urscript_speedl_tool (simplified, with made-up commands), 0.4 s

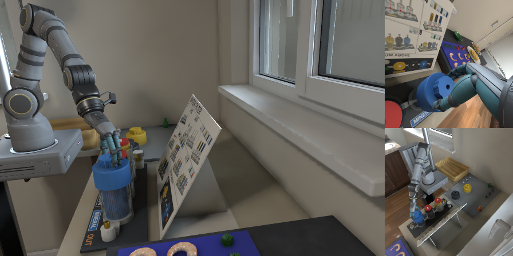R -217 267 658, -1 100 1, 61 2 -79, 66, tips 13 0 105, 18 79 106, 3 79 106. Base. Camera 449, -2 29 96, 100 5 0

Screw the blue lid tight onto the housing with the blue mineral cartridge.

speedl(in_tool([-0.002, -0.003, -0.004, -0.01, -0.02, -1.40]), a=5)
rq_move(47)
set_thumb([0.000, 0.000, 0.000])
set_index([0.000, 0.000, 0.000])
set_middle([0.000, 0.000, 0.000])
set_base([0.000, 0.000, 0.000])
